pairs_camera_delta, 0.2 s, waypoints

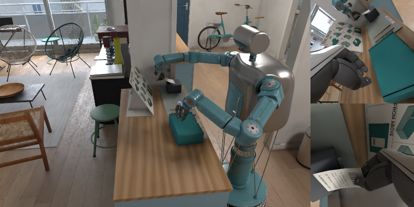R 61 -206 1848, 49 10 87, -68 67 30, 0, tips 16 39 124, 22 49 125, 5 53 124. L 144 78 1275, -9 83 54, 37 54 -76, 13, tips 15 -33 125, 21 -61 125, 4 -61 126. Base. Camera 1737, -2 -86 -50

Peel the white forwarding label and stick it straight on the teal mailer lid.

R: position x=-14 y=-25 z=-16 rotation rx=+0.0 ry=-1.1 rz=+1.8 thumb thumb_x=+2 thumb_y=+11 thumb_z=-4 index index_x=-1 index_y=-6 index_z=-2 middle middle_x=+0 middle_y=-2 middle_z=-1 | L: position x=+0 y=+0 z=+0 thumb thumb_x=+0 thumb_y=+1 thumb_z=+0 index index_x=+0 index_y=+0 index_z=+1 middle middle_x=+0 middle_y=+0 middle_z=+0 | base forward=+0 left=+0 turn_left=+0.0
